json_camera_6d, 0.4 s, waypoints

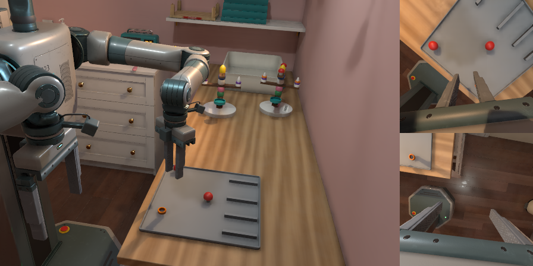R -287 155 684, -5 88 47, -16 46 -88, 128. L -80 117 1037, -5 88 47, 68 38 -63, 38. Base. Camera 698, 5 -88 -47
{"right": {"position": [-0.287, 0.155, 0.684], "rotation": [0.986, 0.120, -0.113, -0.156, 0.456, -0.876], "gripper": 0.128}, "left": {"position": [-0.080, 0.117, 1.037], "rotation": [0.730, -0.289, 0.620, 0.682, 0.378, -0.627], "gripper": 0.038}, "base": [0.000, 0.000, 0.000]}

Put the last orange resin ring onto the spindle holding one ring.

{"right": {"position": [-0.287, 0.155, 0.684], "rotation": [0.986, 0.119, -0.113, -0.156, 0.456, -0.876], "gripper": 0.128}, "left": {"position": [-0.112, 0.179, 0.984], "rotation": [0.730, -0.285, 0.621, 0.681, 0.370, -0.631], "gripper": 0.038}, "base": [0.000, 0.000, 0.000]}
